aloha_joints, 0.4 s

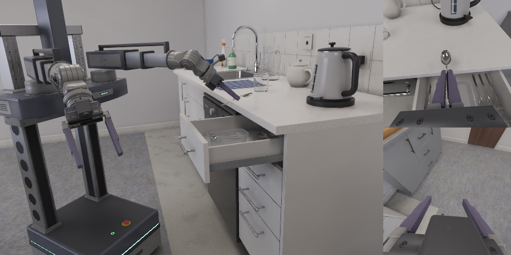R joints 24 100 100 0 -45 6, 756 -478 183, 65 -29 -70, -47 -88 -8, 80. L joints -9 98 125 -42 -64 -116, 792 195 192, 53 52 -67, 70 -72 0, 5. Torso joints 630. Camera 1278 -881 428, -53 80 -29, 84 54 -6
[-0.158, 0.098, 0.125, -0.729, -1.111, -2.031, 0.06, 0.411, 0.100, 0.100, -0.003, -0.781, 0.111, 1.00, 0.630]

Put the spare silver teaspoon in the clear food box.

[-0.224, 0.110, 0.136, -0.576, -1.236, -2.036, 0.00, 0.411, 0.100, 0.100, -0.002, -0.781, 0.110, 1.00, 0.630]
